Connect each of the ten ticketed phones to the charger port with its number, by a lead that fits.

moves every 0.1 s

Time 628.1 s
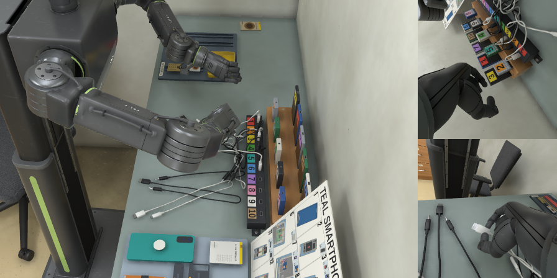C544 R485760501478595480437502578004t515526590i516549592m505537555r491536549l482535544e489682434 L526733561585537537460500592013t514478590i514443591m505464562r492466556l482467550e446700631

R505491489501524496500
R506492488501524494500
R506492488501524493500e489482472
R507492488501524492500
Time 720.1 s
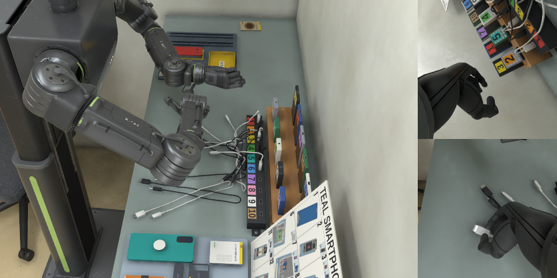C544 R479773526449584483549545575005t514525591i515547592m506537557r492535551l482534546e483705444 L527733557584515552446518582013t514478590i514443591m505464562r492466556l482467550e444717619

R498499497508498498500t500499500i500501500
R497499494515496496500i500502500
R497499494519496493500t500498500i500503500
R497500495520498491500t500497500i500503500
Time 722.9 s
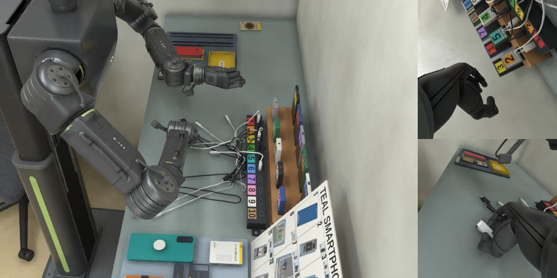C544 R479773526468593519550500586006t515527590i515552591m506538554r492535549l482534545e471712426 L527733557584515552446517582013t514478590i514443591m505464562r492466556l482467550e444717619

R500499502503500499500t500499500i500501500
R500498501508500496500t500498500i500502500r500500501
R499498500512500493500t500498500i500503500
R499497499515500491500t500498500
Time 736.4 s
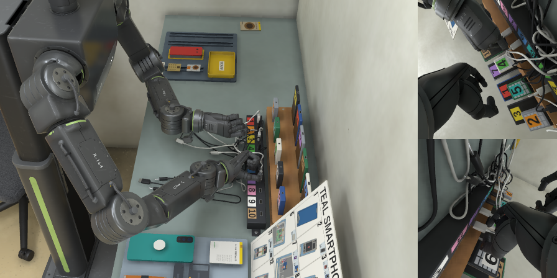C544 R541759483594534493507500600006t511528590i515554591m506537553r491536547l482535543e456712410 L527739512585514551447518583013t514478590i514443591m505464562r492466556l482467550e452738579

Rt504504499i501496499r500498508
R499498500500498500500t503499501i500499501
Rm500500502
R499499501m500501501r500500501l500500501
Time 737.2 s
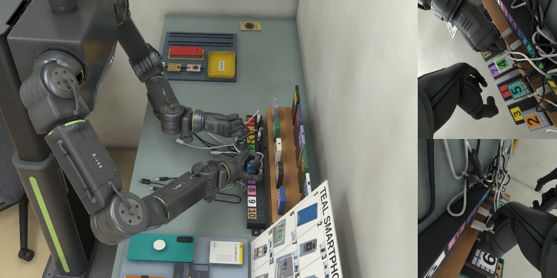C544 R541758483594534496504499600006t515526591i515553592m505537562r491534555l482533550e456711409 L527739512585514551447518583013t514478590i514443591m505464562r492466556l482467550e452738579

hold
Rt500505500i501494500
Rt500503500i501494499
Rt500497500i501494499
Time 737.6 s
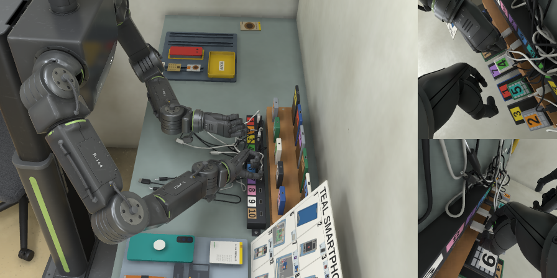C544 R541758483594534496504500600000t515531591i516546592m505537562r491534555l482533550e456711409 L527739512585514551447518583013t514478590i514443591m505464562r492466556l482467550e452738579

Rt500503498i500494497
Rt502515490i503485489m500500498r500500498l500501498
Rt504525482i505479480m500500497l501500498
R499500500t504524482r500500497
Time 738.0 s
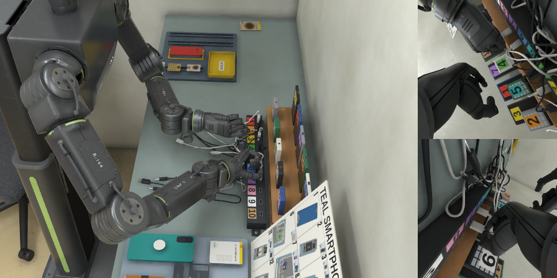C544 R541758483594534496504499600000t515532590i516543591m505537560r491534554l482533548e456711409 L527739512585514551447518583013t514478590i514443591m505464562r492466556l482467550e452738579

R498502499i506479481m500500497l501500498
R498504498t504521485i505480484r500500498
R498505498t504524482i505478481m500500497r500500498l500500498
R498507497t505526479i506476478r500500498l500500498
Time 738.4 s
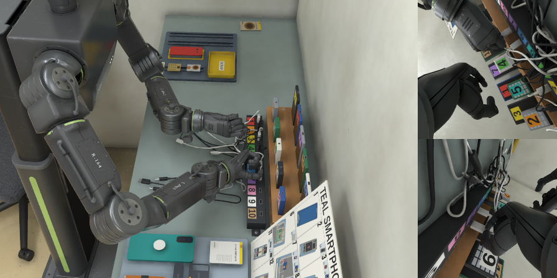C544 R541758483594534496504499600000t514533590i516544592m505537557r492534551l483533546e455712409 L527739512585514551447518583013t514478590i514443591m505464562r492466556l482467550e452738579

R499508497t506526478i507476476m500500497r500500498
R499509497r500500498l500500498
R499510497i507475475m500500498r500500498l500501498
R498510497m500500498r500501498
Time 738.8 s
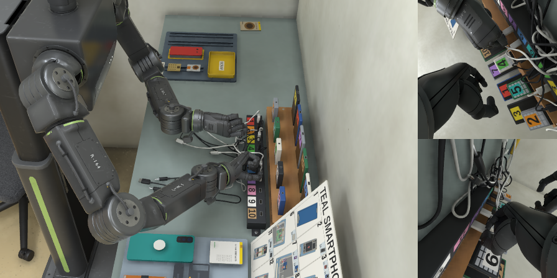C544 R541760483594534496504499600000t514534590i516545592m505537554r492534549l482533544e454713410 L527739512585514551447518583013t514478590i514443591m505464562r492466556l482467550e452738579

R499507497
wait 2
Rm500501499r500501499l500501499
hold
R498506498
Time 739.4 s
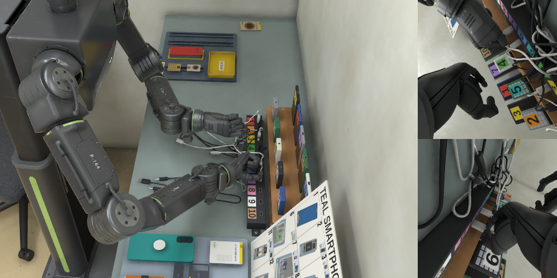C544 R541760482594534496504499600000t514535590i516546591m505538552r492535547l482535543e454714410 L527739512585514551447518583013t514478590i514443591m505464562r492466556l482467550e452738579

R498504499
R498501499
R499499500
R499497500
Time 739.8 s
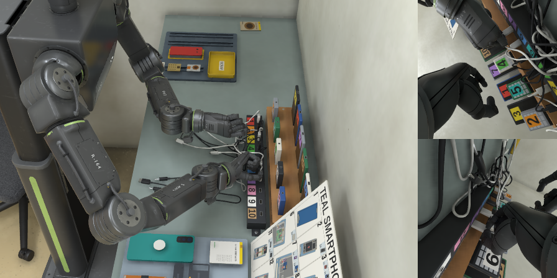C544 R541760482594535496504499600000t514535590i516546591m505538552r492536547l482535543e454713410 L527740512585514551447518583013t514478590i514443591m505464562r492466556l482467550e452738579

R499496500
Ri507474476
Rt504517487i505481485m500499502r500500501l500500501
Rt501502496i501497496m500500505r500499505l500499503
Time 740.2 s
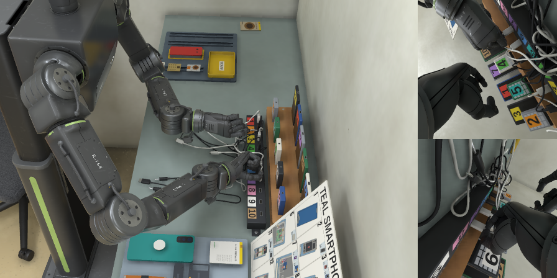C544 R541759483594534496504499600000t515535590i516545591m505537553r492535548l482535543e455713409 L527739512585514551447518583013t514478590i514443591m505464562r492466556l482467550e452738579

Rt499489500i498511500m500499508l501498506
Rt499486501i498513500m500499505r500499506l500499504
Rt498485502i498513501m500500503
Rt499493501i499506501m500500502r500499503l500500501
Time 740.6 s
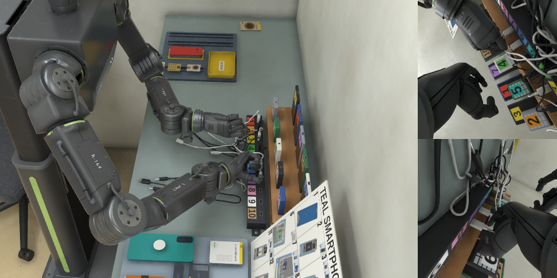C544 R541759482594534496504499600014t514521591i514558591m505537560r492534554l482533548e455712409 L527739512585514551447518583013t514478590i514443591m505464562r492466556l482467550e452738579

Rt500499500i500501500m500500503l500500501
R498499501i500499500l501499502
R493497501
R487495501l500500501
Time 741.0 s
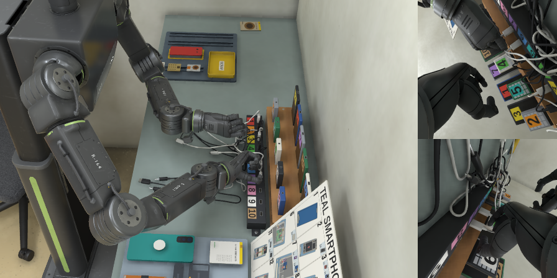C544 R541759482594534496504499600014t514521591i514558591m505537562r492533555l482533549e455712409 L527739512585514551447518583013t514478590i514443591m505464562r492466556l482467550e452738579

R479492502
R475491502
R479492502
hold
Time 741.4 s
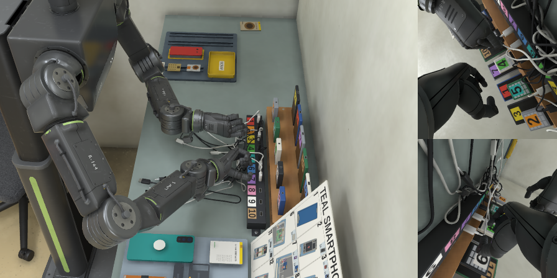C544 R534756483594534496504499600013t514521591i514558591m505537562r492533555l482533550e452710406 L527739512585514551447518583013t514478590i514443591m505464562r492466556l482467550e452738579

hold
hold
hold
R495497501500503503500 L501497517500498502500e492500508
R490494501501507507500 L503494535500495503500e487499519
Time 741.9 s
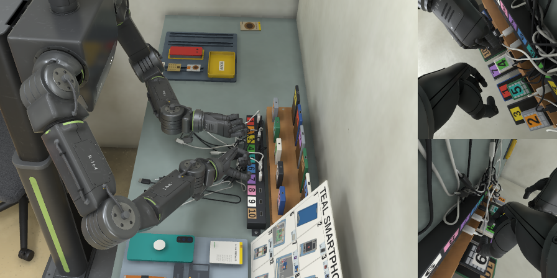C544 R533756483594535496505499600013t514521591i514558591m505537562r492533555l482533550e452710405 L527739513584514552446518583013t514478590i514443591m505464562r492466556l482467550e452738579

R484490502502512511500 L504492551500493505500
R480488503503515515500t500499500e513483496 L505491559500492506500
R477487504504516517500e514484498 L506491561500492506500
R476487506504515519500e513487500 L506491562500492506500
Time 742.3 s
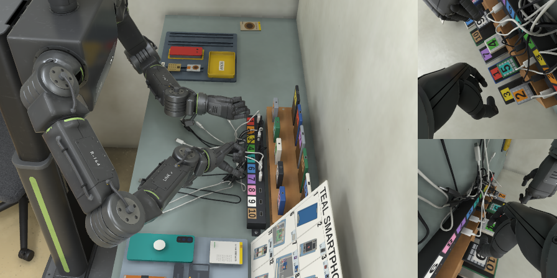C544 R527752483586548484520498598014t514521591i514558591m505537562r492533555l482533550e456705404 L529737530579520558439514578013t514478590i514443591m505464562r492466556l482467550e448736590

R475488509505514520500e513492503 L506490561499492506500e486488534
R475489513506513520500e513495507 L506490562499492506500e484488532
R475489517508513520500 L506490561499491506500e487485532
R475490520509512520500 L506490561500491506500
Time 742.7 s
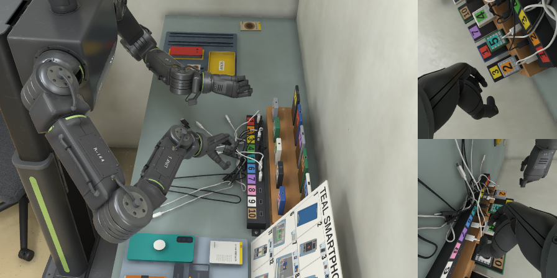C544 R519750486570567475535498594014t514521591i514558591m505537562r492533555l482533550e460702405 L531734551572526564432510572013t514478590i514443591m505464562r492466556l482467550e443732602

R475490522510511520500 L506491559500492506500
R475490523510510520500 L505492553500493505500
R475491524510510520500 L503494537500495503500
R476492525510510520500
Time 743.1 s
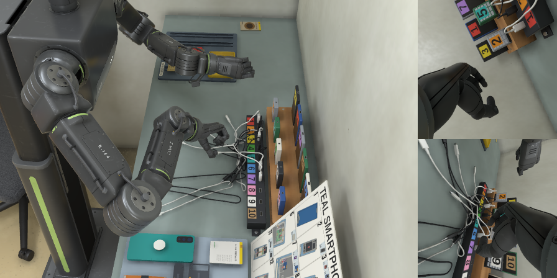C544 R510747493549584476547497588014t514520591i514558591m505537562r492533555l482533550e464703410 L533732569565530570426506567013t514478590i514443591m505464562r492466556l482467550e442724613

R477495527511510521500 L499498506
R478497529512509520500
R479499532513508520500
R480502535514507520500
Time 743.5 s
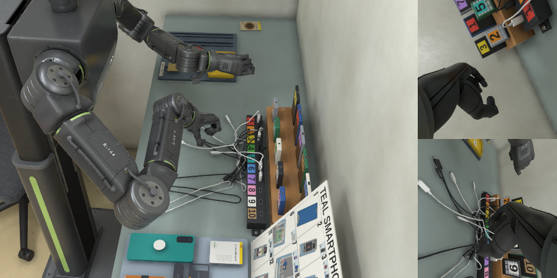C544 R503746502529594482556498583014t514521591i514558591m505537562r492533555l482533550e467707416 L533732570564530570425506566013t514478590i514443591m505464562r492466556l482467550e442724614

R481504539514507520500e508514524
R482507542515506519500e506516526
R483508543515506519500
R483511544516506518500
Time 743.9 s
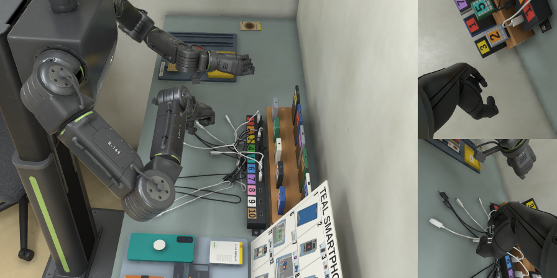C544 R495748517503600498563499578014t514521591i514558591m505537562r492533555l482533550e470712425 L533732570564530571425506566013t514478590i514443591m505464562r492466556l482467550e442724614

R485516547515506518500
R486523550515506518500
R490532551514505516500
R493539549513504513500
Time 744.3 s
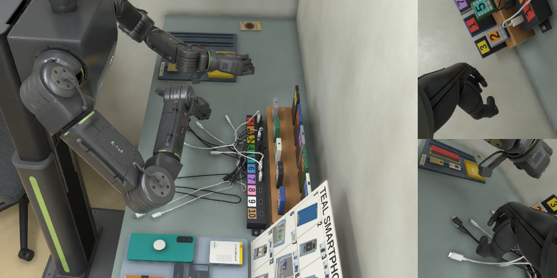C544 R490755533483597515568501573014t514521591i514558591m505537562r492533555l482533550e468720436 L533732570564530571425506566013t514478590i514443591m505464562r492466556l482467550e442724614

R496539543511503510500
R497534535508503507500
R498522522505502504500
hold
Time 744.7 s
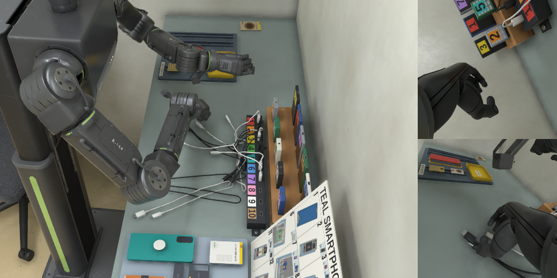C544 R489766547474593525570501571014t514520591i514558591m505537562r492533555l482533550e464726446 L533732571564530570425506566013t514478590i514443591m505464562r492466556l482467550e442724614

R499504502
hold
R499500499
hold
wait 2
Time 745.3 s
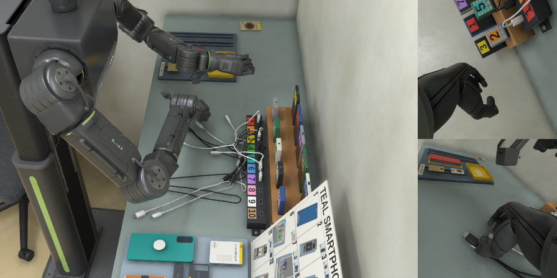C544 R489768547474593526571500571014t514520591i514558591m505537562r492533555l482533550e464727446 L533732571564530570425506566013t514478590i514443591m505464562r492466556l482467550e442724614

R499500498 L499499498
hold
hold
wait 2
R494500500500504500500t500501500
